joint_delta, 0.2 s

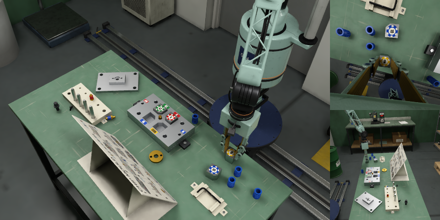R joints -28 44 112 0 24 20, 666 333 56, 0 0 -100, 15 -99 0, 45. Torso joints 167. Base. Camera 1390 741 1198, -44 -50 -75, -74 67 -1

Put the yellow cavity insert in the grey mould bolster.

R500495501499503502491 B500500500
